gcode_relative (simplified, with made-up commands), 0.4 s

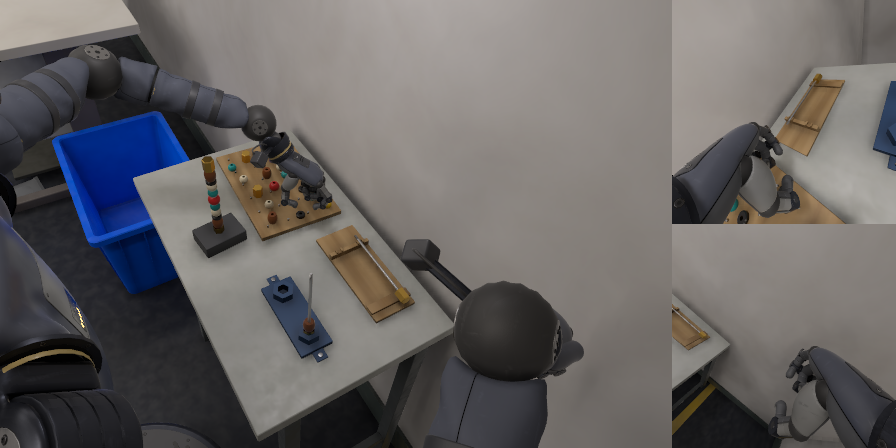R 477 -390 385, 0 0 -100, 100 0 0, 21, tips 16 22 106, 17 73 107, 6 44 74, -10 40 66, -22 39 59. L 620 167 74, -12 -13 -98, -74 68 0, 19, tips 17 -23 106, 17 -71 108, 6 -44 75, -10 -40 66, -22 -39 60. Base. Camera 143 -465 895, 45 50 -74, 78 -62 6

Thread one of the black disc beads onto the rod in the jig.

T1 G91 G1 X0.0 Y0.0 Z0.0 A0.0 B0.0 C0.0 S21.1
T2 G91 G1 X12.8 Y29.4 Z-21.8 A0.0 B0.1 C-4.4 S19.3
